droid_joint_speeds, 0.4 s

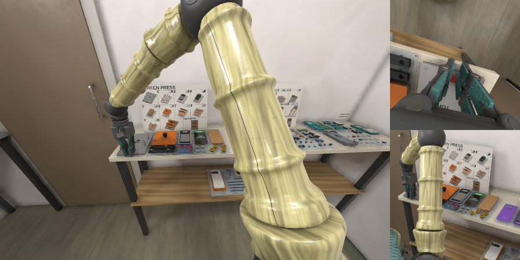R joints 147 6 22 99 -21 -54 60, 743 -79 31, 0 0 -100, 52 85 0, 14. Torso joints 407. Base. Head -35 28. Camera 125 -52 431, 72 -50 -48, -57 -82 0

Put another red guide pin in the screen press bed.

[0.01, 0.00, 0.00, 0.00, 0.01, -0.01, 0.00, 0.77, 0.000, 0.000, 0.000, 0.000, 0.00, 0.00]
